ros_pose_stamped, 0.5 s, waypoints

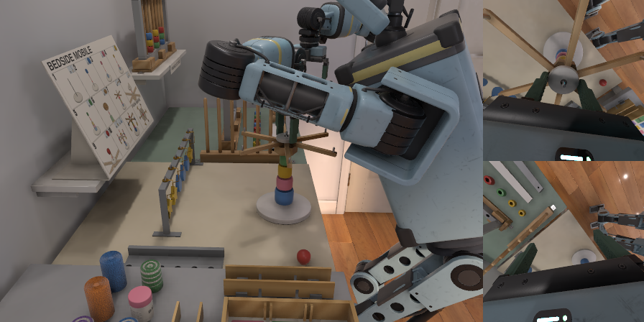R 404 -297 322, 0 0 -100, -100 3 0, 110. L 349 42 249, -1 1 -100, -81 59 1, 57. Base. Camera 6 1000 653, 41 -80 -43, -89 -45 -1
right_pose: {position: {x: 0.4041, y: -0.2975, z: 0.3221}, orientation: {x: -0.696, y: 0.718, z: -0.001, w: 0.001}}
right_gripper: {position: 0.1100}
left_pose: {position: {x: 0.3495, y: 0.0417, z: 0.2490}, orientation: {x: 0.455, y: -0.890, z: -0.004, w: 0.003}}
left_gripper: {position: 0.0570}
base: {forward: 0.0000, left: 0.0000, turn_left: 0.000}

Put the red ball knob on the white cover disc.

right_pose: {position: {x: 0.4041, y: -0.2975, z: 0.3224}, orientation: {x: -0.696, y: 0.718, z: -0.001, w: 0.001}}
left_pose: {position: {x: 0.3495, y: 0.0418, z: 0.2499}, orientation: {x: 0.455, y: -0.890, z: -0.005, w: 0.003}}
left_gripper: {position: 0.0740}
base: {forward: -0.0003, left: 0.0000, turn_left: 0.000}
